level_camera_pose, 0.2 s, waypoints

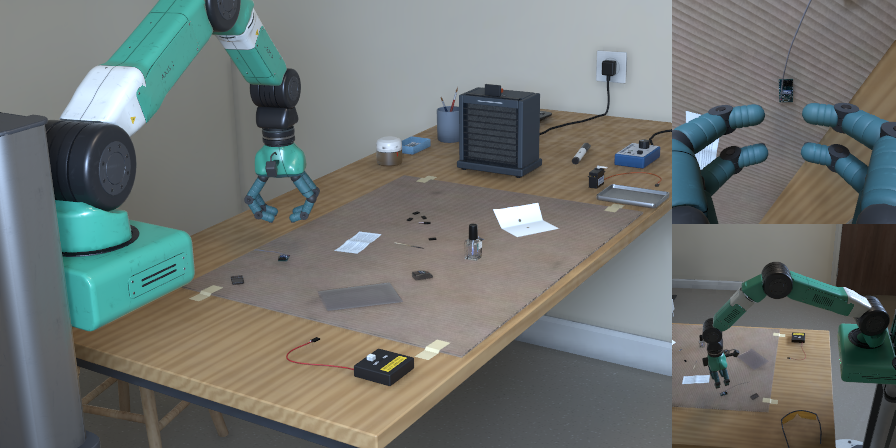R -127 678 1980, 0 100 0, -99 0 12, 27, tips 18 -22 131, 18 22 131, -18 22 131, -18 -22 131. Camera 752, -1 33 94, 100 4 0
R468670745500600500401500512027t500500500i500500500m500500500r500500500

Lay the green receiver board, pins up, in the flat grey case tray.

R468673746500600500401500512028
